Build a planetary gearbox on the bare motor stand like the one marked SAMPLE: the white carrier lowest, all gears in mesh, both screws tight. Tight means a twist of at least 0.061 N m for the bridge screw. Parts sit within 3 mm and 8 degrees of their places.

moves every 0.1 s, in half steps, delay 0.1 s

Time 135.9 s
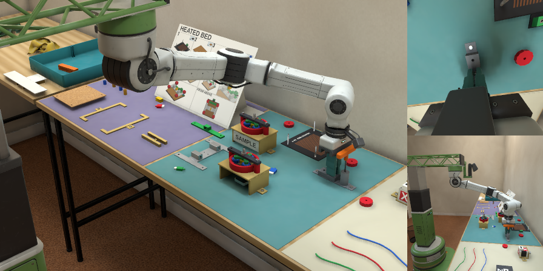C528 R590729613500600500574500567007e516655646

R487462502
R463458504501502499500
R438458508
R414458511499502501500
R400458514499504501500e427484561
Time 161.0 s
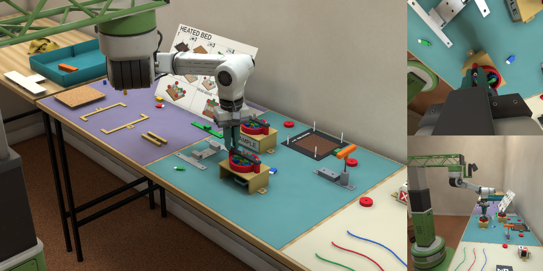C528 R515710622500600500592500539014e449660671

hold
R500500500500496500500
R500500500500500500487
hold
hold
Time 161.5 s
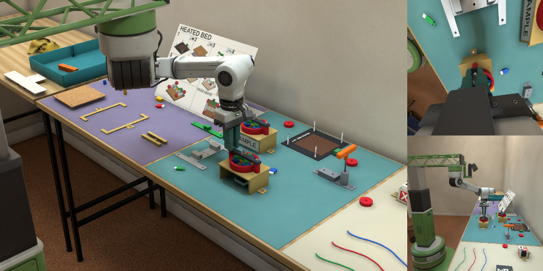C528 R515710622500600500577500564014e449664670

hold
hold
hold
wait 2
R500498500500546500500
R500498500500590500500e506460514
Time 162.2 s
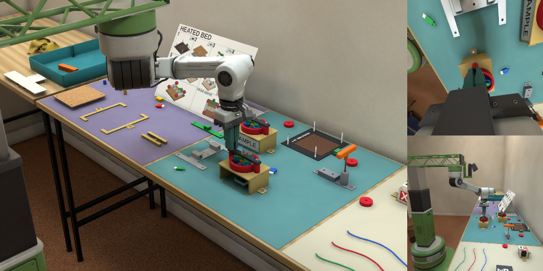C528 R515710622500600500577500564007e449664670

R500500500500610500500
R500500500500612500500
R500500500500612500500e509454514
R500498500500612500500
R500500500503612500500
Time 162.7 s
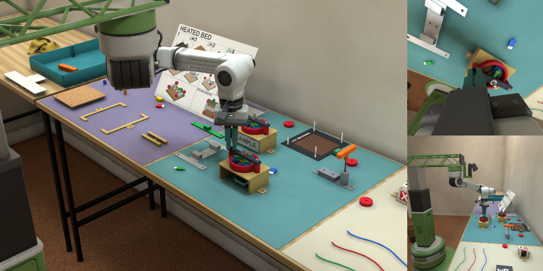C528 R515710622500600499597500476007e450653674

R500500500501612499500e513458507
R500500500500612500500
R500498500500612500500
R500498500500612500500
R500500500500612500500e507484501
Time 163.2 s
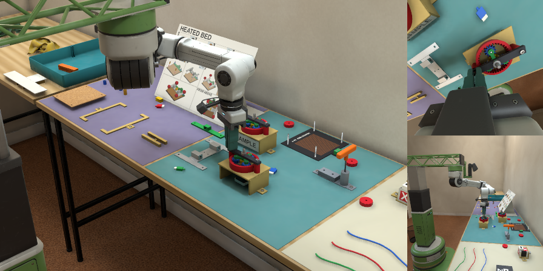C528 R515710622500600500530500405007e453643676

R500498500500612500500e503496500
R500498500501612499500
R500498500501612499500e499506499
R500500500500612500500
R500498500500612500500e500500500
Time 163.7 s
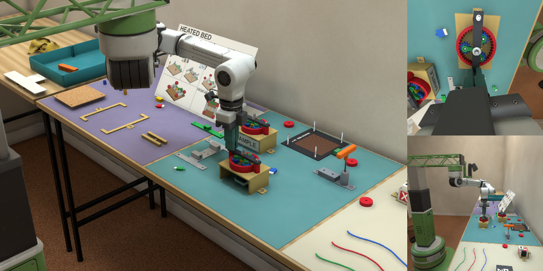C528 R515710622500600500435500424007e454641676

R500498500500612500500e499508499
R500498500500612500500
R500500500500612500500e500500500
R500498500501612499500e497504500
R500498500501612499500
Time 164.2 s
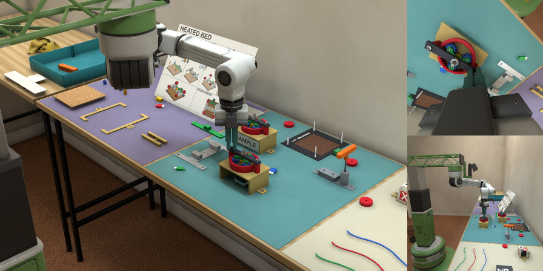C528 R515710622500600500401500516007e454641676

R500498500500612500500e499498501
R500498500500612500500e499504499
R500498500500612500500
R500498500500612500500e501490501
R500498500500612500500e500498500
